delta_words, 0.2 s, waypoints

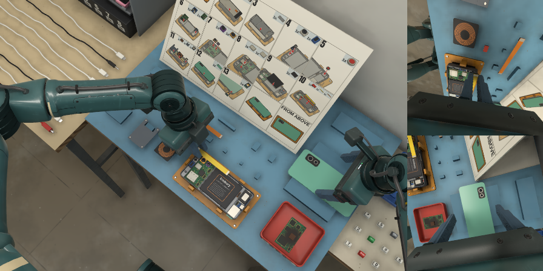R 285 786 197, -26 94 22, 63 0 78, 90. L -4 807 263, 27 94 -22, 63 0 77, 10. Base. Camera 861, 1 94 34, 100 -1 0

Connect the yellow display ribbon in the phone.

R right 0 L right 17 near 30 tipaway 0 close 2 B500500500
